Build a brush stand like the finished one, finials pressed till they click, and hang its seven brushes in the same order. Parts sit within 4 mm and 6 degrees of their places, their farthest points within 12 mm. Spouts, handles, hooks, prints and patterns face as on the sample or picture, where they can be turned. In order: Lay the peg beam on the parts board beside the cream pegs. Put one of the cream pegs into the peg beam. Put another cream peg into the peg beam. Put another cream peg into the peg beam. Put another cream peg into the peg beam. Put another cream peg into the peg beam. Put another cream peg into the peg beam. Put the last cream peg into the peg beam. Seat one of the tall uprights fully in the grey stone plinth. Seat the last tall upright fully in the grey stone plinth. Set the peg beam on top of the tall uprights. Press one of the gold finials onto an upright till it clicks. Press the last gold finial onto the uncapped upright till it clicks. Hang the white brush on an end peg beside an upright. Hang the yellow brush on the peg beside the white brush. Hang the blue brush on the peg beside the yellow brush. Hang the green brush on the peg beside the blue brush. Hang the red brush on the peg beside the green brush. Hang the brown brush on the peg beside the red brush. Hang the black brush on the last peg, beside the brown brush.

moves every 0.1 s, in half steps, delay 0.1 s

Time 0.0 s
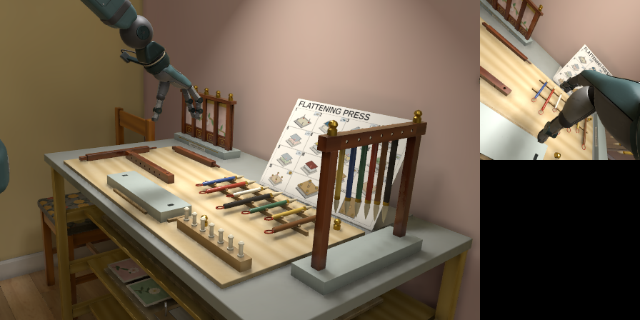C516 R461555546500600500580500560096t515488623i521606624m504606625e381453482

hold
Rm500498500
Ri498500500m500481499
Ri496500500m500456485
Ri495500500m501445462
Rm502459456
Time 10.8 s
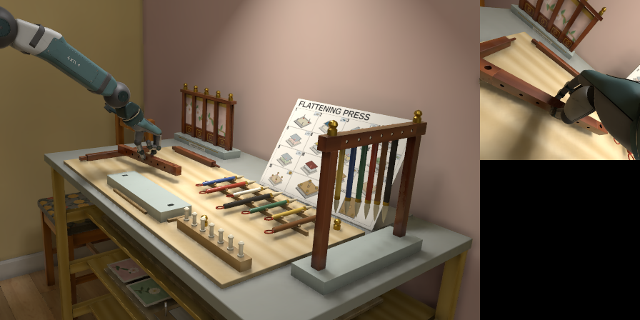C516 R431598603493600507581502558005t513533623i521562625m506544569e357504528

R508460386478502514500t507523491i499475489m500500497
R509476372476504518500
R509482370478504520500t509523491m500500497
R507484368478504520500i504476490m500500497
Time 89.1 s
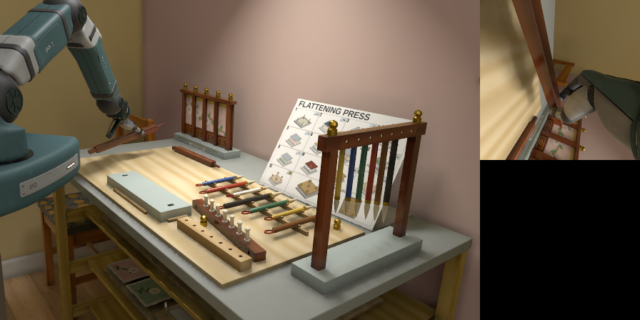C516 R419587640563556554436498577006t515532624i515562625m507544564e397495530

R587452420523506470500
R589454421523508468500
R591456421521510468500
R590456423521512468500
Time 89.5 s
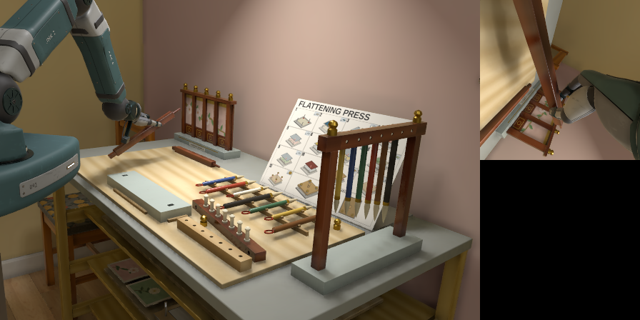C516 R436576624574532559438498579006t515532624i515562625m507545563e404485523

R590458423520514466500
R591458421520516464500
R591460421518518464500
R590460423518520466500
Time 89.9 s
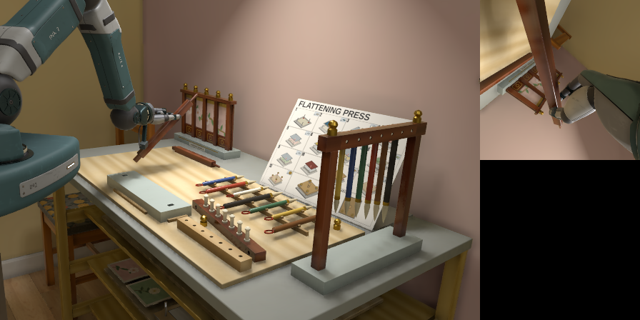C516 R454566608584504554446500584006t515532624i515562625m507545563e411482518

R590460425516520465500
R590460425514522463500
R590460425514524463500
R588462425512526465500
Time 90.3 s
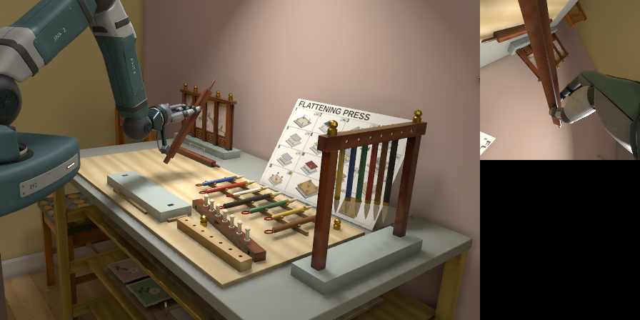C516 R472557593589477540459503591006t515532624i515562625m507545563e419482515

R590462425512528465500
R590462425510528465500
R590464425507530467500
R588466427507530469500
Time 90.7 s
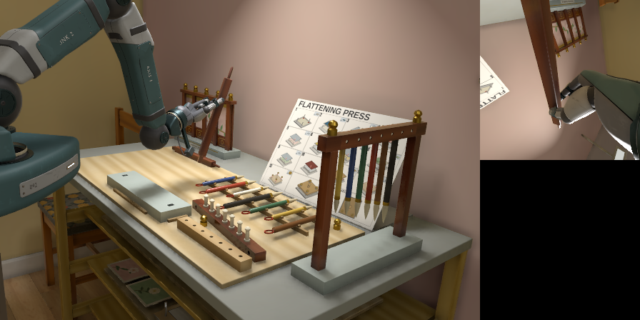C516 R490548577586453521478504598006t515532624i516562625m507545563e429485511

R581472432507526473500
R570480441504524476500
R555486453502518482500
R540492466501514490500
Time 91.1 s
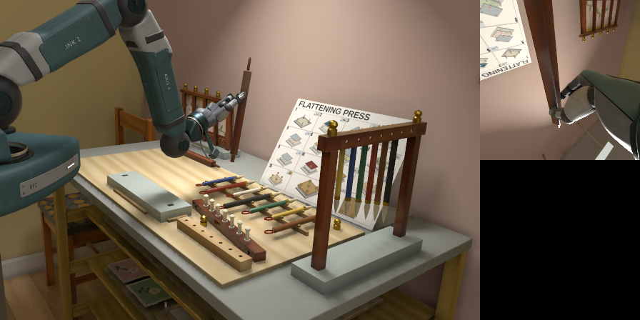C516 R505542564577437504497502600006t515532624i516562625m507545563e438489507

R527494477501508494500
R516496486
R509498493500502498500
R504500496
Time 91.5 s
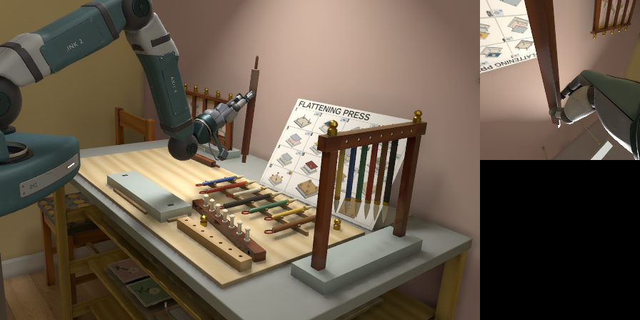C516 R510541559575434499503502600006t515532624i516562625m507545563e441491506

hold
hold
hold
B499500497
B495500490
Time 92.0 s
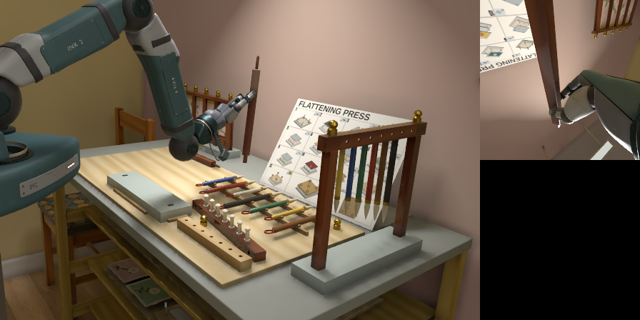C516 R510541559575434499503502600006t515532624i516562625m507545563e441491506

B489500479
R498498498500500500500 B482500468
R498498498 B476501458
R500498498 B471501449
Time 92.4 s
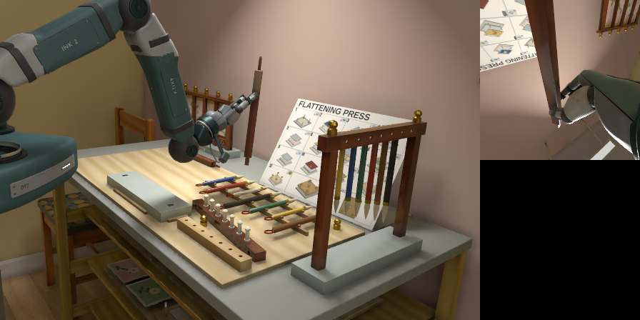C516 R512541552575434495509502600006t515532624i516562625m507545563e440491502

B466502441
B462502435
R498500498 B459502428
R500500498 B457503423
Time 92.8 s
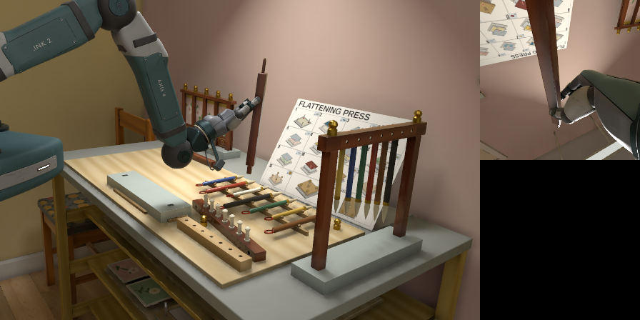C516 R513541530573434482525502597006t515532624i516562625m507545563e433491494

B455503418
R500498498500500500500 B454504417
B454504418
B455504419
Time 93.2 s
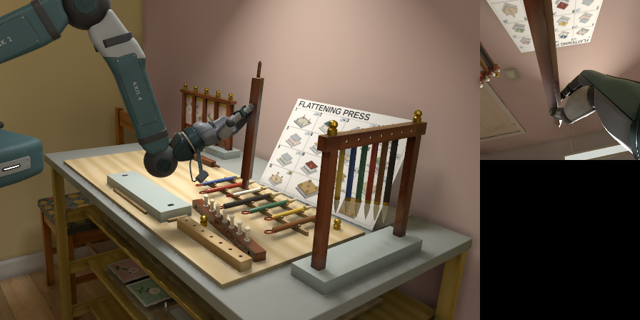C516 R508541501567434466547502588006t515532624i516562625m507545563e422491483

B457503423
B460503428
B463503433
R500500500 B466503440
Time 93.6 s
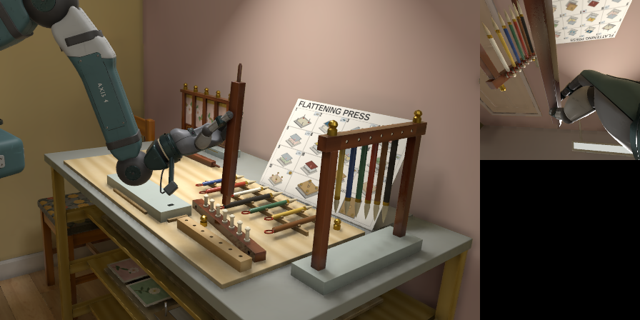C516 R497541474557434452566502575006t515532624i516562625m507545563e410491476

B471502450
B477502460
R502500500 B483501470
B488501479
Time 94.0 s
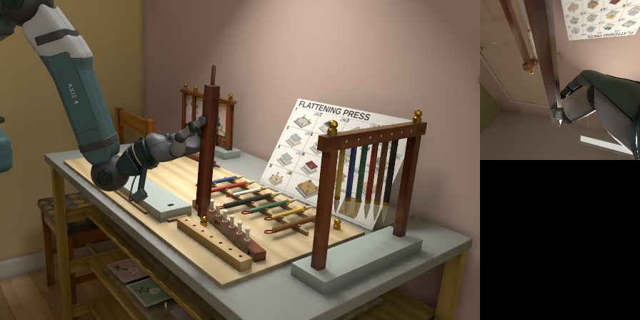C516 R486541458549434444576502564006t515532624i516562625m507545563e400491473

B494501489
R500500502 B496501496
B492501498
B483501500
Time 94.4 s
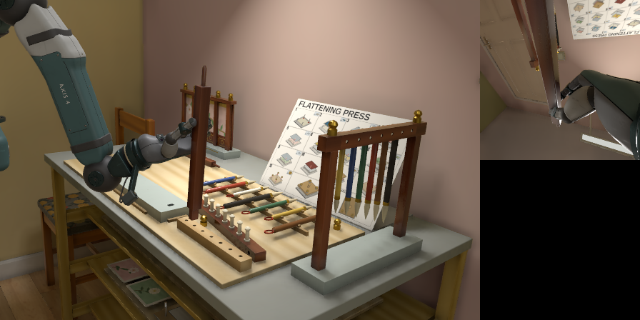C516 R483541455547434442579502562006t515532624i516562625m507545563e398491474

B473501503
B465500507
B458500509
B451500510
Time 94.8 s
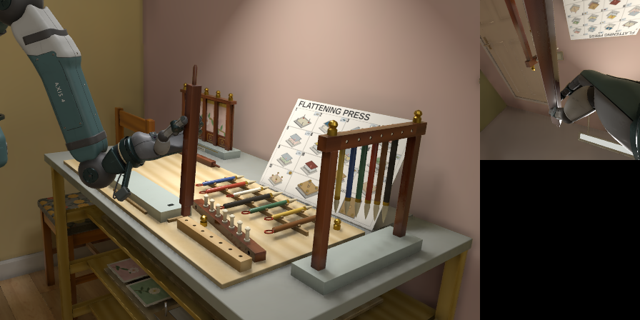C516 R477541462547434442579502561006t515532624i516562625m507545563e392491482

B444500510
B439499511
B435499511
B431499510
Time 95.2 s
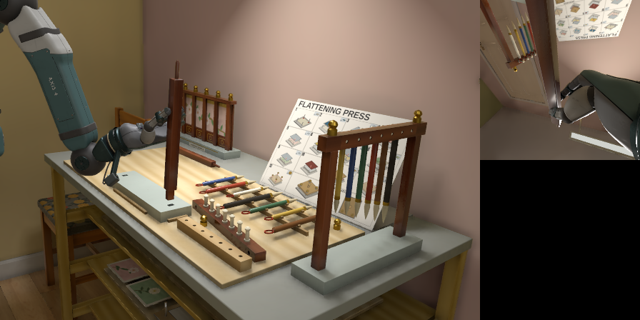C516 R466541484548434442578502562006t515532624i516562625m507545563e381491502

B429499509
B426498510
B425498510
B426498508
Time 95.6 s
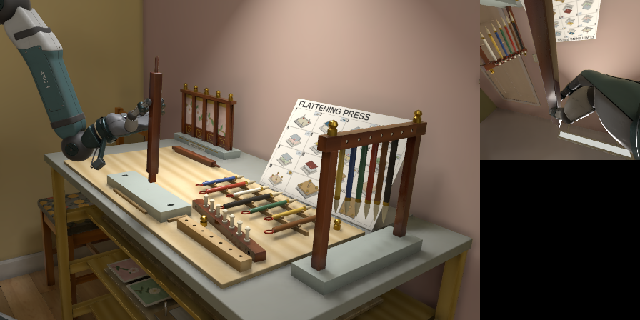C516 R451541512549434443577502564006t515532624i516562625m507545563e365491528

B427499505
B429499505
B432499505
B436499505
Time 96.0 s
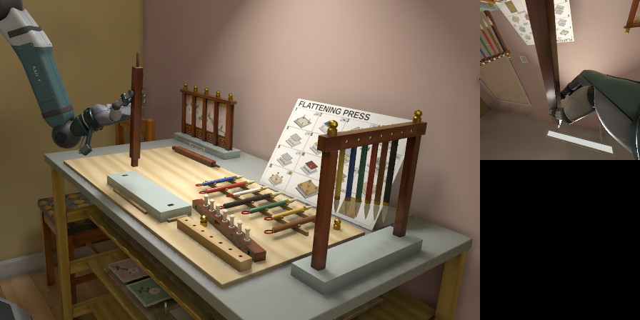C516 R435541541550434444575502566006t515532624i516562625m507545563e349491555

B441499504
B446499503
B453499503
B460499501
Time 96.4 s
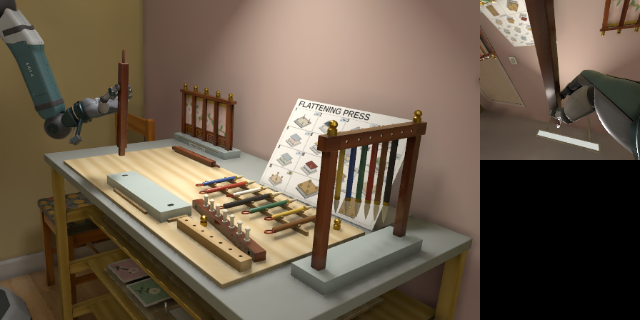C516 R421541564551434445574502567006t515532624i516562625m507545563e335491577

B468499501
B475499500
B484499499
B493499499
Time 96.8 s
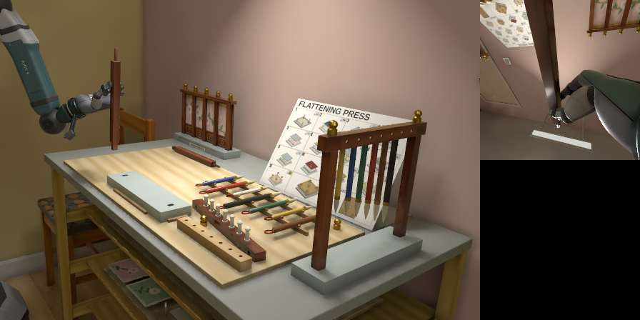C516 R413541577552434446574502567006t515532624i516562625m507545563e326491589

hold
hold
hold
hold
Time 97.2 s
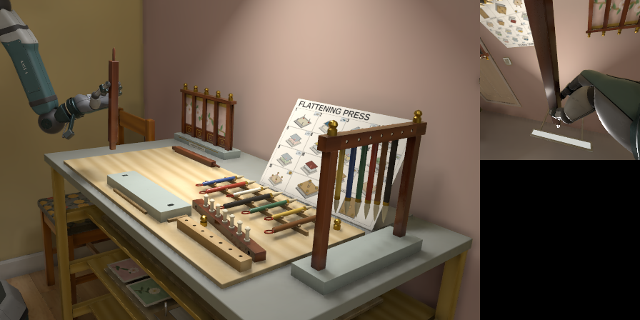C516 R412541578551434445574502567006t515532624i516562625m507545563e325491590

hold
hold
R509510493498502498500 B500500500
R522524482496504496500
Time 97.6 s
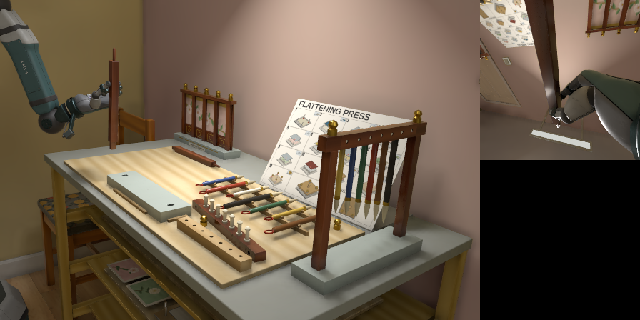C516 R412541578551434446574502567006t515532624i516562625m507545563e325491590

R541542470494508495500
R550554465493510493500
R541552470494508495500
R524544482496504498500
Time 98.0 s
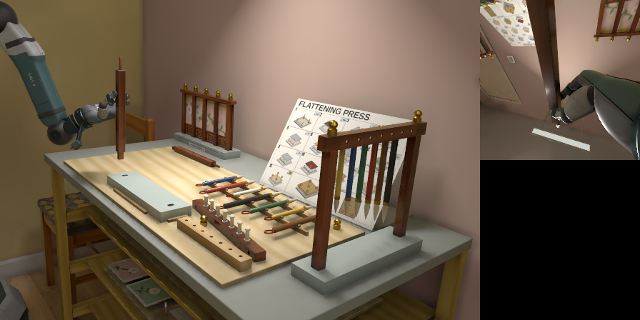C516 R419548573546430446577501563006t515532624i516562625m507545563e331502588

R509530493
R502518498500500500500
R500508498
R500504500
